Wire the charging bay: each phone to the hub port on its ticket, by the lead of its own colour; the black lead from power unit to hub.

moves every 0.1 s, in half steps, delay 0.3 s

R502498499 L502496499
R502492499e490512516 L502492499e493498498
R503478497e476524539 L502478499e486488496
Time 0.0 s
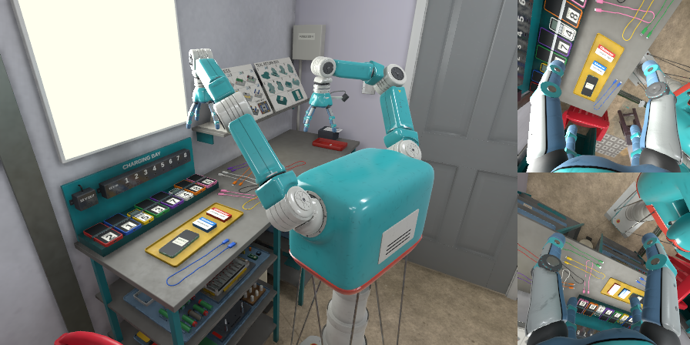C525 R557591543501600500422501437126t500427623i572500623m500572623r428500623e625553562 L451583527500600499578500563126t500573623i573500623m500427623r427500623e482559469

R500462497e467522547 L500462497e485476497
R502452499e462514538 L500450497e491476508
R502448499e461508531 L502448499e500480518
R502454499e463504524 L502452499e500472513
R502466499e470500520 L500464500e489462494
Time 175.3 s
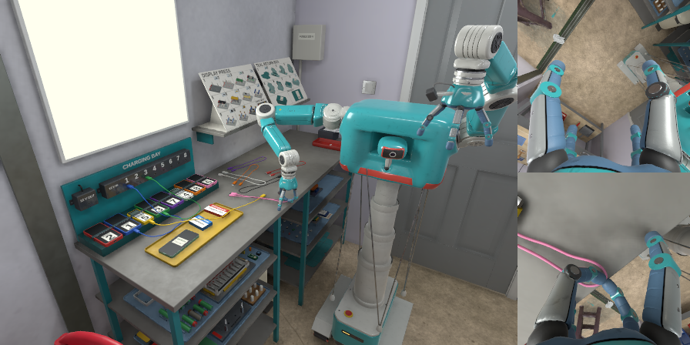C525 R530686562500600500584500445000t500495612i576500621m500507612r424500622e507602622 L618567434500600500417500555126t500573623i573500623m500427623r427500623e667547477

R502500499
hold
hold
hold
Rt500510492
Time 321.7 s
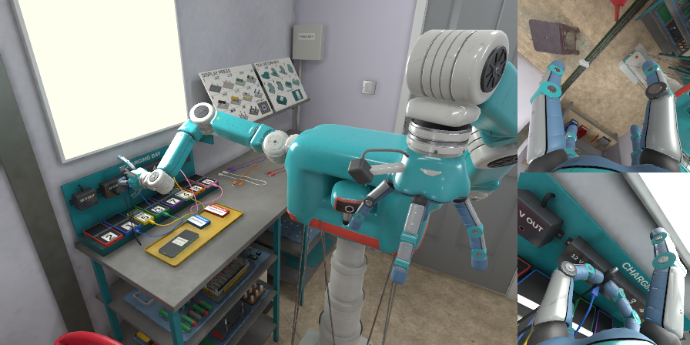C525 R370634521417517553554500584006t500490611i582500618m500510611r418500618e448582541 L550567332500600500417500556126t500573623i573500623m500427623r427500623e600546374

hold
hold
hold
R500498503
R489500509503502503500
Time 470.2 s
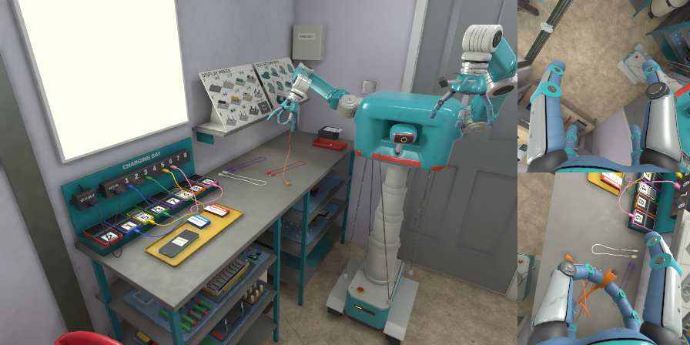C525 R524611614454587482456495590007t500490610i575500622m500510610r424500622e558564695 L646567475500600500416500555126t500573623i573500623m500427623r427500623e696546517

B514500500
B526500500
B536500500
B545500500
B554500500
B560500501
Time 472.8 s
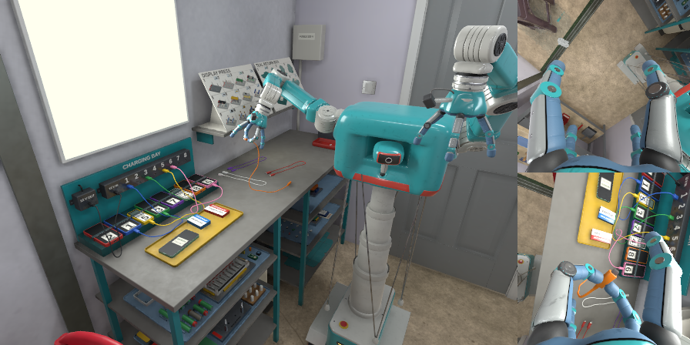C525 R487611556454587482456495589007t500490610i575500622m500510610r424500622e521564637 L609567417500600500416500555126t500573623i573500623m500427623r427500623e659546460

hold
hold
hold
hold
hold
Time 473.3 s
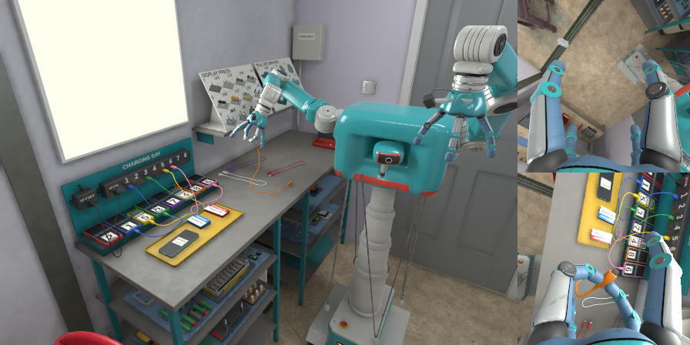C525 R487611556454587482456495589007t500490610i575500622m500510610r424500622e521564637 L609567417500600500416500555126t500573623i573500623m500427623r427500623e659546460

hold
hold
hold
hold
R494514508502500496500
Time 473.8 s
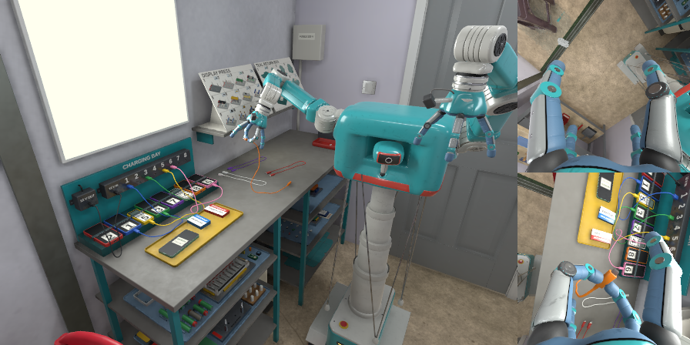C525 R487611556454587482456495589007t500490610i575500622m500510610r424500622e521564637 L609567417500600500416500555126t500573623i573500623m500427623r427500623e659546460

R483532514505500490500
R473552523508500485500
R465570530513500481500
R461586534512500477500
R462592533510500475500
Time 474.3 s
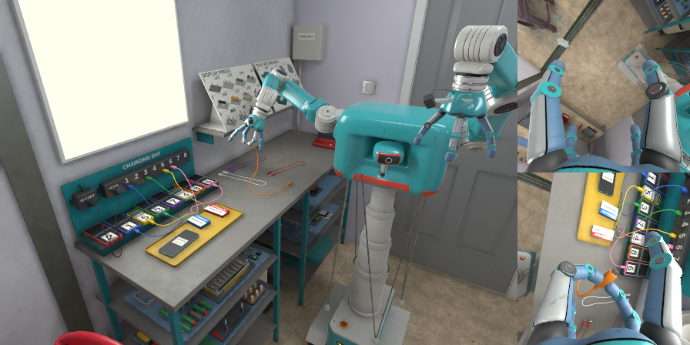C525 R484616558459590485455495589007t500490610i575500622m500510610r424500622e521564637 L609567417500600500416500555126t500573623i573500623m500427623r427500623e659546460

R467598529511500472500
R473598521508502472500
R473592515505508478500
R472584511503518485500
R469564503497532500500
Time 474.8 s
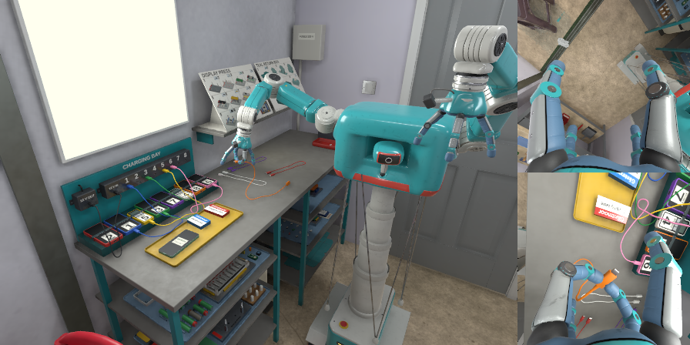C525 R475642566481598495454496589007t500490610i575500622m500510610r424500622e515568633 L609567417500600500416500555126t500573623i573500623m500427623r427500623e659546460

R465548496493546514500
R462534490494558524500
R460526484498564531500
R462522483499562533500
R464520486502556530500
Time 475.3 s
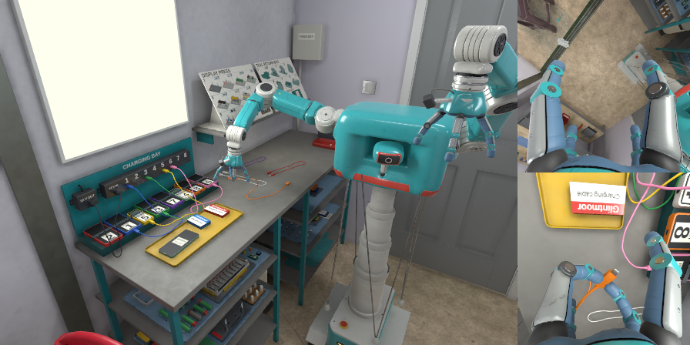C525 R466661567483599498482499598007t500490610i575500622m500510610r424500622e507578627 L609567417500600500416500555126t500573623i573500623m500427623r427500623e659546460

R472514489504546523500
R482508492503532516500
R492502497502516509500
hold
hold
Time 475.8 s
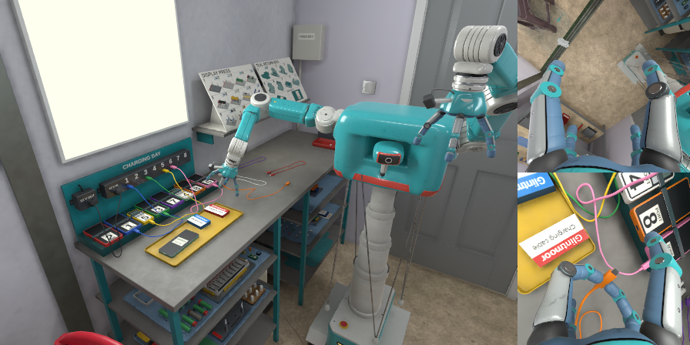C525 R456667563461591513532500595007t500490610i575500622m500510610r424500622e501588619 L609568417500600500416500555126t500573623i573500623m500427623r427500623e659546460

R503498503
hold
hold
hold
hold
hold
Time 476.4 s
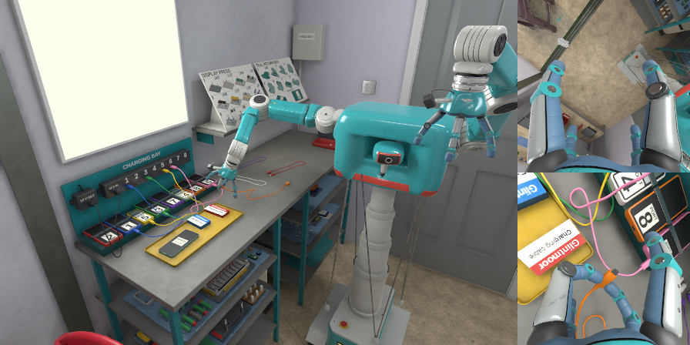C525 R455668563460590516536500593007t500490610i575500622m500510610r424500622e500590617 L609568417500600500416500555126t500573623i573500623m500427623r427500623e659546460

Ri510500495r491500495
Ri511500494r489500494
Ri511500494r489500493
Ri511500493r490500493
Ri511500492r491500493
Ri510500492r490500492
Ri508500494r492500493
hold
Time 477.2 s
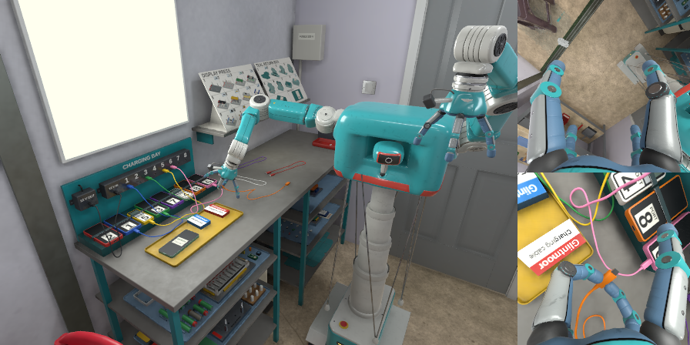C525 R455668563460590516536500593007t500490610i589500614m500510610r411500614e500590617 L609568417500600500416500555126t500573623i573500623m500427623r427500623e659546460

hold
R488506505499504496500
R475514508498510491500e495506488
R465524512498514486500
R458526512496516483500
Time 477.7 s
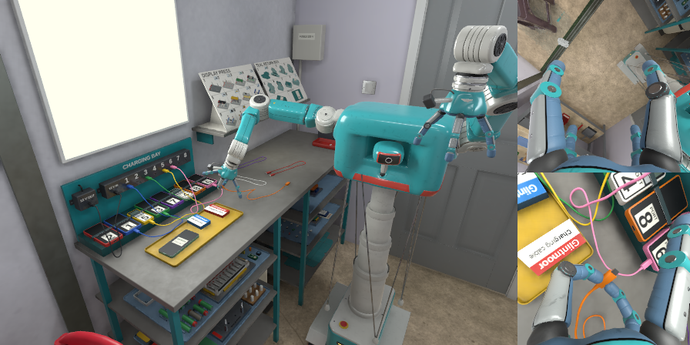C525 R455668563460590516536500593007t500490610i599500606m500510610r403500607e500590617 L609568417500600500416500555126t500573623i573500623m500427623r427500623e659546460

R455530515494518481500
R453530516496518483500
R456528517494516484500
R461522515494514487500
R469512513498508491500
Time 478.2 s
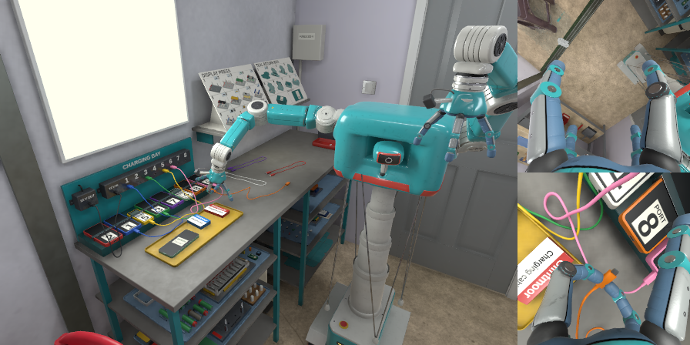C525 R444676567477596517549496587007t500490610i599500606m500510610r403500607e497595611 L609568417500600500416500555126t500573623i573500623m500427623r427500623e659545460

R481504511
R491498508
R498496504498500501500
hold
hold
